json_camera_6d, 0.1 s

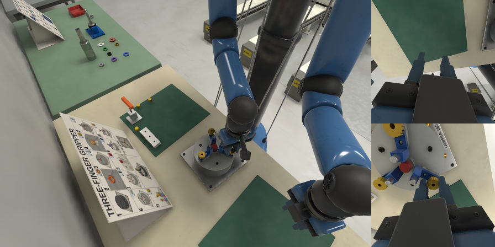R 165 93 698, 6 57 82, 96 -27 12, 25. L 271 230 484, 4 57 82, -26 -78 56, 35. Base. Camera 763, -5 -57 -82
{"right": {"position": [0.165, 0.093, 0.698], "rotation": [-0.286, -0.775, 0.564, 0.956, -0.268, 0.116], "gripper": 0.025}, "left": {"position": [0.271, 0.230, 0.484], "rotation": [-0.965, 0.236, -0.113, -0.258, -0.784, 0.564], "gripper": 0.035}, "base": [0.000, 0.000, 0.000]}

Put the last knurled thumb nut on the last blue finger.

{"right": {"position": [0.165, 0.093, 0.698], "rotation": [-0.287, -0.777, 0.560, 0.956, -0.269, 0.117], "gripper": 0.015}, "left": {"position": [0.271, 0.230, 0.484], "rotation": [-0.965, 0.236, -0.113, -0.258, -0.784, 0.564], "gripper": 0.035}, "base": [0.000, 0.000, 0.000]}
